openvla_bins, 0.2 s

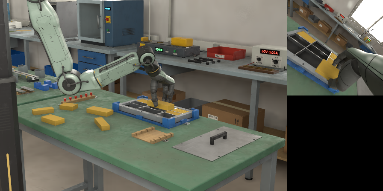R 80 29 1916, -1 97 25, 71 -16 68, 43, tips 19 24 149, 31 86 150, 8 86 149, -13 52 67. Base. Camera 624, 0 -97 -26

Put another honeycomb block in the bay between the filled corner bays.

133 117 170 128 128 128 63 128 128 128 128 128 128 128 128 128 128 128 128 128 128 128
